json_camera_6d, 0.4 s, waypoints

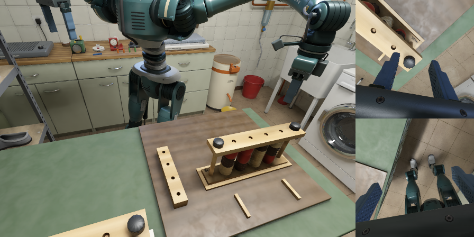R -366 -275 591, -4 79 61, -80 -40 45, 110. L 340 -71 560, -4 79 61, 66 -45 61, 47. Base. Camera 544, 4 -79 -61
{"right": {"position": [-0.366, -0.275, 0.591], "rotation": [-0.602, 0.470, -0.645, -0.797, -0.397, 0.455], "gripper": 0.110}, "left": {"position": [0.340, -0.071, 0.560], "rotation": [-0.754, -0.425, 0.501, 0.656, -0.445, 0.609], "gripper": 0.047}, "base": [0.000, 0.000, 0.000]}

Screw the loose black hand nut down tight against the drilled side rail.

{"right": {"position": [-0.366, -0.275, 0.591], "rotation": [-0.603, 0.470, -0.645, -0.797, -0.397, 0.455], "gripper": 0.110}, "left": {"position": [0.312, -0.107, 0.568], "rotation": [-0.754, -0.430, 0.497, 0.656, -0.444, 0.611], "gripper": 0.047}, "base": [0.000, 0.000, 0.000]}
